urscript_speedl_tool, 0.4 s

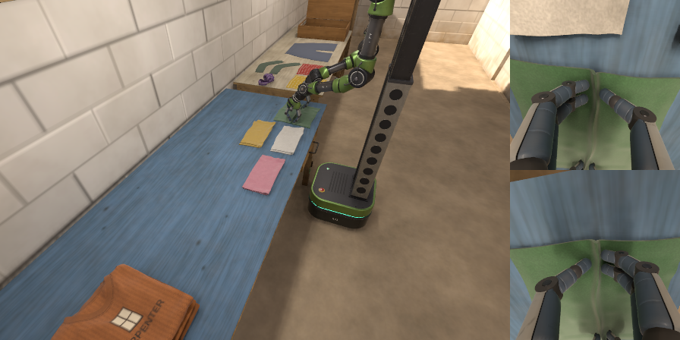R 324 906 1717, 0 100 0, 91 0 -42, 13, tips 0 -14 145, 12 17 146, -12 16 146. L 232 906 1519, 0 100 0, -91 0 42, 14, tips 0 15 145, 12 -16 146, -12 -17 146. Base. Camera 1725, -1 67 75, 100 2 0

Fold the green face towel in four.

speedl(in_tool([0.000, 0.000, 0.000, 0.00, 0.00, 0.00]), a=5) # right
rq_move(255) # right
set_thumb([0.000, 0.014, 0.000]) # right
set_index([0.000, -0.013, 0.001]) # right
set_middle([0.000, -0.012, -0.001]) # right
speedl(in_tool([0.000, 0.000, 0.000, 0.00, 0.00, 0.00]), a=5) # left
rq_move(247) # left
set_thumb([0.000, -0.011, 0.002]) # left
set_index([0.000, 0.010, 0.002]) # left
set_middle([0.000, 0.007, 0.002]) # left
set_base([0.000, 0.000, 0.000])
